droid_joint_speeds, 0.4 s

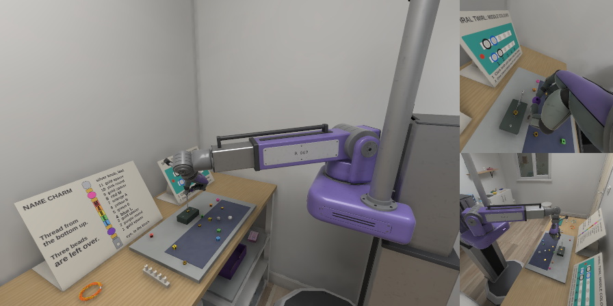R joints -36 85 118 -39 -96 135, 605 236 959, 32 -2 -95, -5 -100 0, 1, tips 18 32 104, 18 61 104, 7 34 81, -8 30 73, -18 31 66. Torso joints 701. Camera 37 866 1398, 49 -82 -30, -86 -51 0

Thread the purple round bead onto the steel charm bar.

[0.05, 0.08, -0.004, -0.04, 0.12, -0.24, 1.00, 0.000, 0.000, 0.000, 0.000, 0.000, 0.000, 0.000, 0.000, 0.000, 0.000, 0.000, 0.000, 0.000, 0.000, 0.000, 0.000]
